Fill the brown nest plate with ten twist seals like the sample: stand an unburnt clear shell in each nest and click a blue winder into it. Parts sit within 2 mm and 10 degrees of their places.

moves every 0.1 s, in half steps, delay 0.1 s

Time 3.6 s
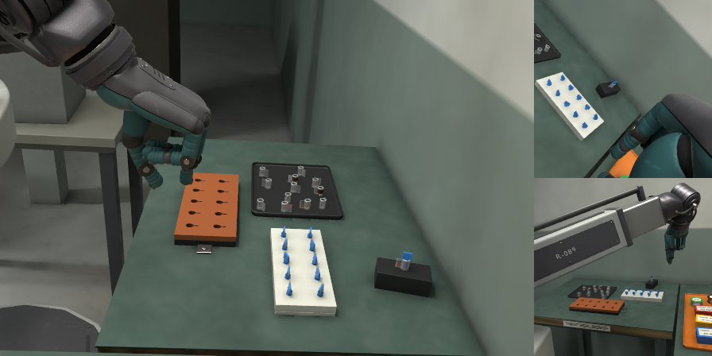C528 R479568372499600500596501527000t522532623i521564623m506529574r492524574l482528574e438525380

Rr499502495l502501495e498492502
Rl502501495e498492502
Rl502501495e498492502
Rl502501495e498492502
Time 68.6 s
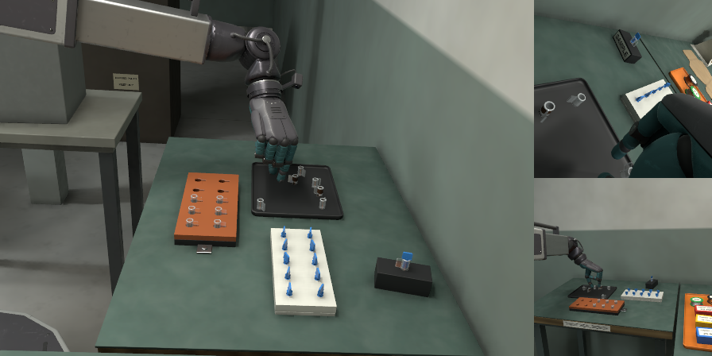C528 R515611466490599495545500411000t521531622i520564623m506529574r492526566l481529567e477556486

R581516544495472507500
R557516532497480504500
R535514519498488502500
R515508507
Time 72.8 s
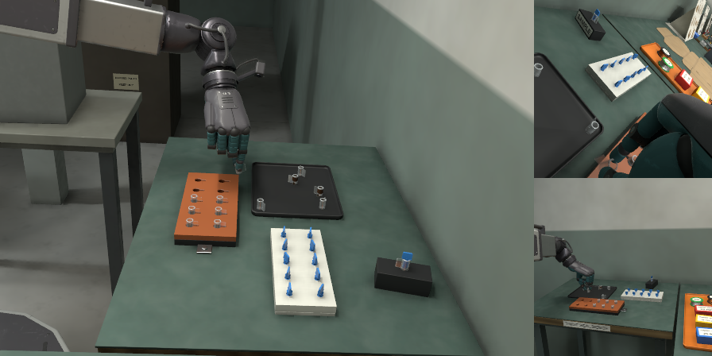C528 R490608465502600498526498404000t522537622i521559622m506529574r492526566l481529567e457554487

R417520476502522492500
R442520483501516494500
R465518489501512496500
R485510495
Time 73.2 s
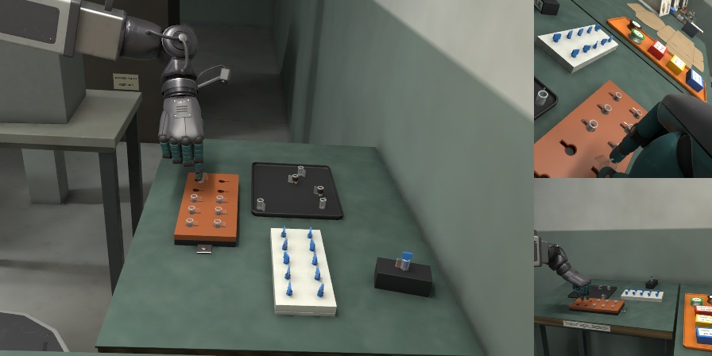C528 R475611461509600498512497401000t522537622i521559622m506529574r492526566l481529567e440556483

hold
hold
hold
hold
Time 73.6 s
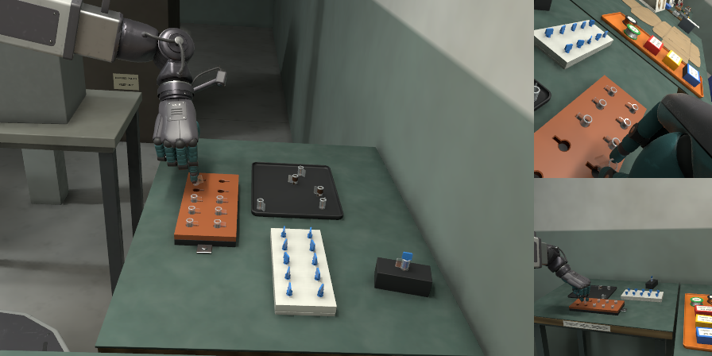C528 R473612461509600498511497401000t522537622i521559622m506529574r492526566l481529567e438557483

R502508498502500502500
R502516498506500501500
R502516498
R500512498502500502500
R500506498500500508500
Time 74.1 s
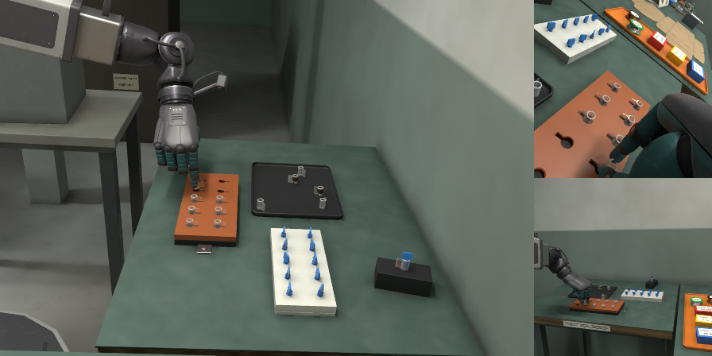C528 R474615460509600501511500401000t522537622i521559622m506529574r492526566l481529567e439559482

R502502498501500516500
R508502500499500524500
R510504500499500526500
R508502502500500518500
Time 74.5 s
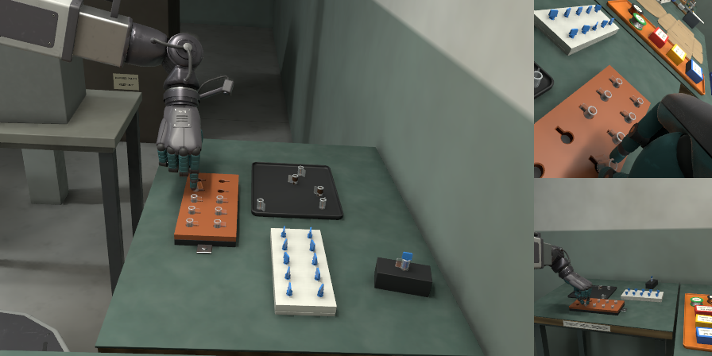C528 R473615460498600501511501401000t522537622i521559622m506529574r492526566l481529567e444559482

hold
R502500498
hold
hold
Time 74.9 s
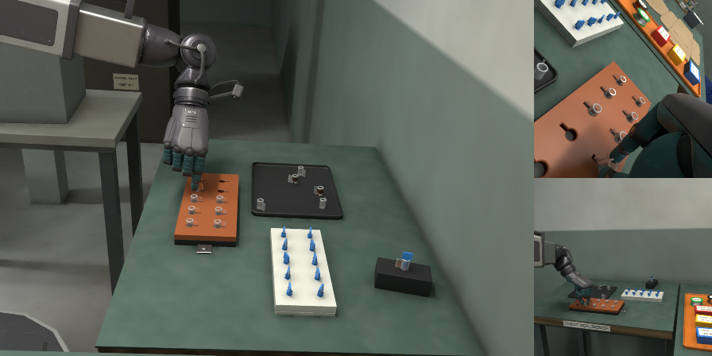C528 R474616460490599501510502401000t522537622i521559622m506529574r492526566l481529567e449559482

hold
R504502501499500506500
R506504501500500512500
R506502499500500510500
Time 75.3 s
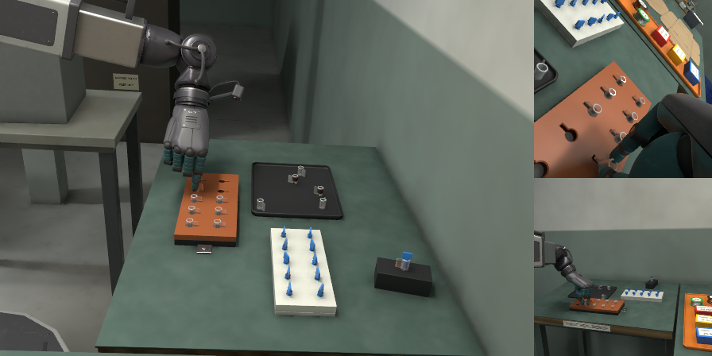C528 R474616460488599501510502401000t522537622i521559622m506529574r492526566l481529567e450559482

hold
hold
hold
Rt502492500i500503501
Rt504492500i499503501
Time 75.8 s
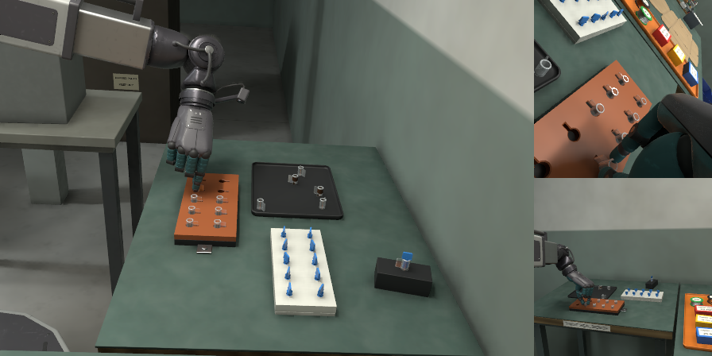C528 R475616460484599501510502401000t522537622i521559622m506529574r492526566l481529567e452559482

Rt505492499
Rt501496500i500503501
Rt497501500i501503500
Rt496503501
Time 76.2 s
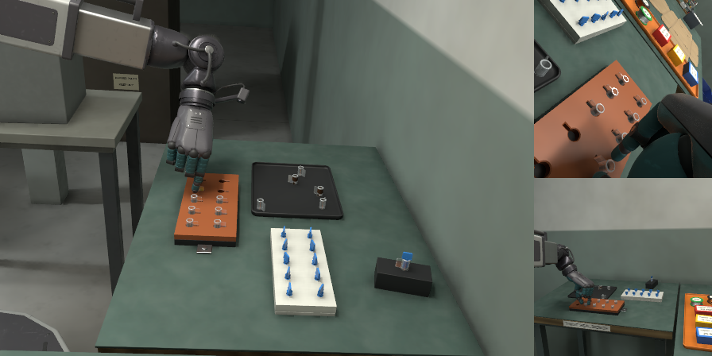C528 R475616460484599501510502401002t526529622i520562623m506529574r492526566l481529567e452559482

Rt496503500
Rt498502500
hold
hold
R502490500
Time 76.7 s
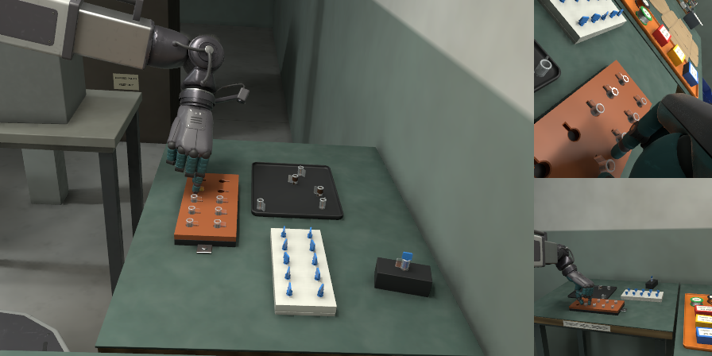C528 R475616460484599501510502401000t522531622i521564623m506529574r492526566l481529567e452559482

R504482499500502500500
R515480497498504500500
R532486492498508502500
R564490486498516502500
